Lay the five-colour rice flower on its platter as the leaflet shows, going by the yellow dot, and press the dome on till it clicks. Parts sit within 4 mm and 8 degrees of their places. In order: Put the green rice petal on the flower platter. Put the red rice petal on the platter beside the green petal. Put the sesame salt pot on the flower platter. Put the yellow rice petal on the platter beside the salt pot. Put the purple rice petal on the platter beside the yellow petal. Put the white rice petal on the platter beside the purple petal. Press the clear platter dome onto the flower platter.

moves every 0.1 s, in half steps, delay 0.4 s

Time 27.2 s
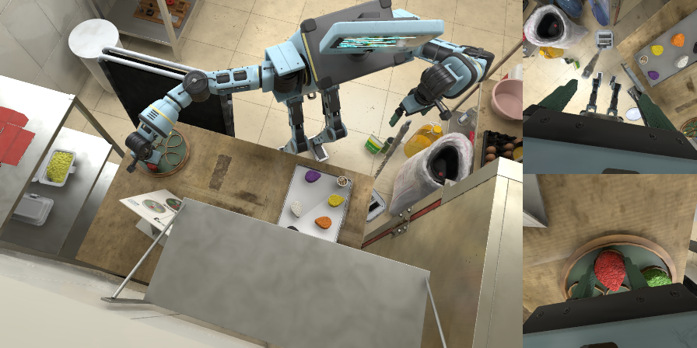C569 R388855396500600500405500531049e441788450 L624764403500600501407500463110e679744444

R500492500
R500474500
R508450500
R524420499e498484532
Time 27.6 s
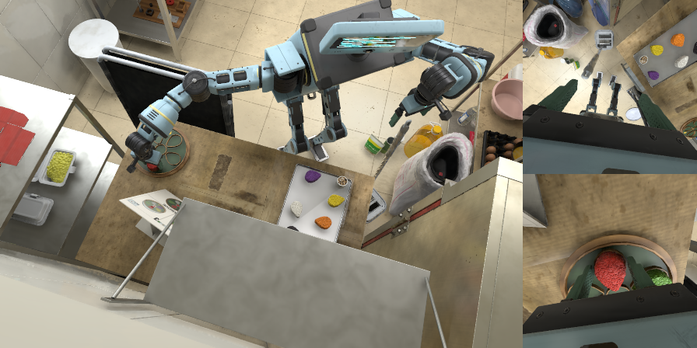C569 R388855396500600500405500531060e441788451 L624764403500600501407500463110e679744444

R548416503
R578442504500502500500
R598470506
R616488501e505496558
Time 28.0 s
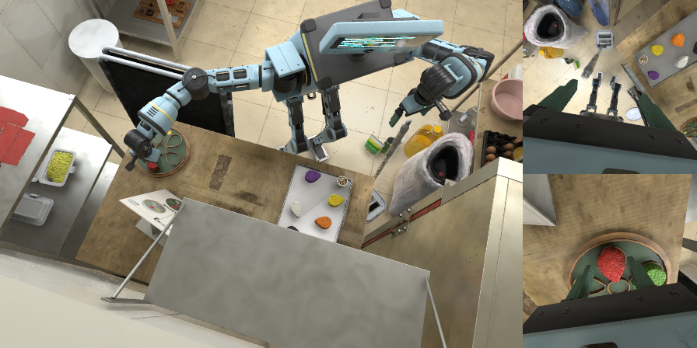C569 R390845396500600500405500530060e440785454 L624764402500600501407500463110e679744444

R629498493e505504546
R637502490e504506532
R639502488e503502520
R637504486e500502504
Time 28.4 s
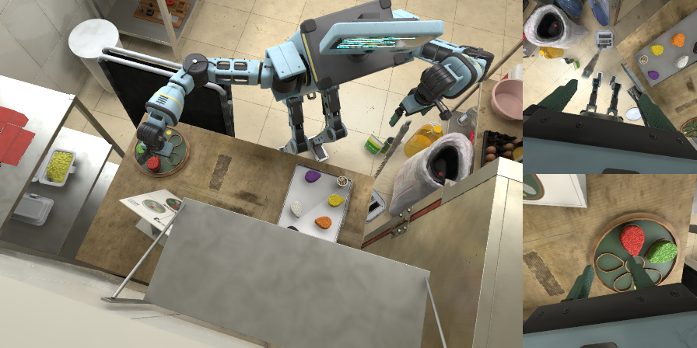C569 R409836397499600500405499531060e441782468 L624764403500600501407500463110e679744443

R637502486498502498500e499502490
R637502484e497502480
R637502484e496500462
R637502484500500496500e495504448
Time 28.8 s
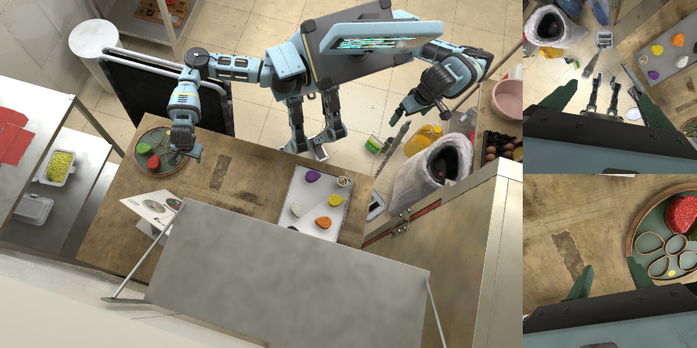C569 R438836395499600500405499531060e441783472 L624764403500600501407500463110e679744444

R637502484e496500434
R637502482e499504414
R637502482
R637500482500502498500
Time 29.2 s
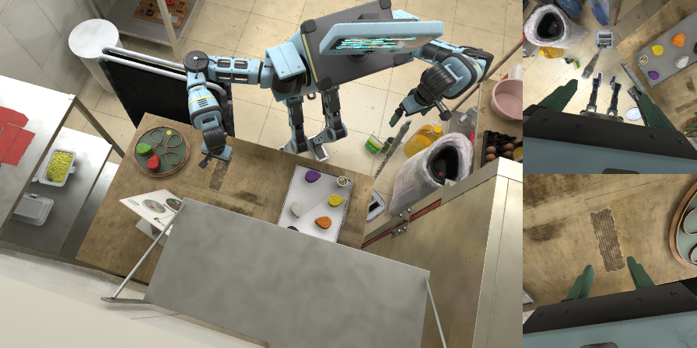C569 R466836392499600499405499532060e440783465 L624764403500600501407500463110e679744443

R635502484
R635502482
R633500482
R633500482
